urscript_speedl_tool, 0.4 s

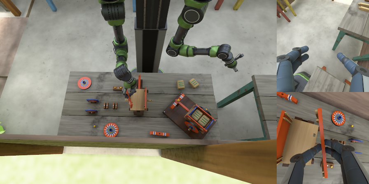R -90 1084 379, -17 89 -43, -93 -29 -24, 2, tips 0 -9 144, 12 10 146, -12 9 146. L 696 1068 623, 56 76 34, 39 12 -91, 73, tips 0 46 145, 12 -45 146, -12 -44 146. Base. Camera 1302, -2 94 35, 100 2 0

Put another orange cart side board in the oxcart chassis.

speedl(in_tool([-0.015, -0.047, 0.042, 0.36, -0.51, 0.58]), a=5) # right
rq_move(255) # right
set_thumb([0.000, 0.000, 0.000]) # right
set_index([0.000, 0.000, 0.000]) # right
set_middle([0.000, 0.000, 0.000]) # right
speedl(in_tool([0.000, 0.001, 0.000, 0.00, 0.00, 0.00]), a=5) # left
rq_move(106) # left
set_thumb([0.000, 0.000, 0.000]) # left
set_index([0.000, 0.000, 0.000]) # left
set_middle([0.000, 0.000, 0.000]) # left
set_base([0.000, 0.000, 0.000])
